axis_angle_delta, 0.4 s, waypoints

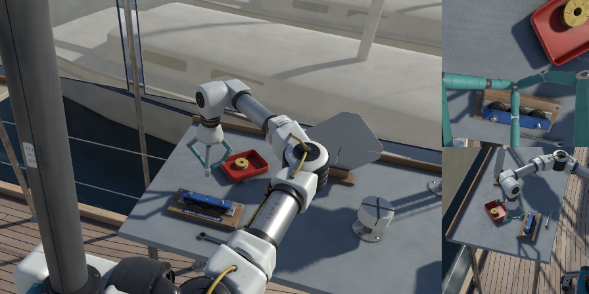R 642 -31 55, 0 0 -100, -30 -95 0, 9, tips 0 -11 166, 9 5 167, -10 5 167. Camera -216 -291 855, 77 20 -61, 28 -96 4

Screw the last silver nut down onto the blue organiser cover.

position: -4.4 -3.3 0.1; rotation: 0.00 0.00 1.00 54.8; gripper: 0.0; thumb: 0.0 0.3 -0.2; index: -0.5 -0.3 -0.3; middle: 0.5 -0.2 -0.3
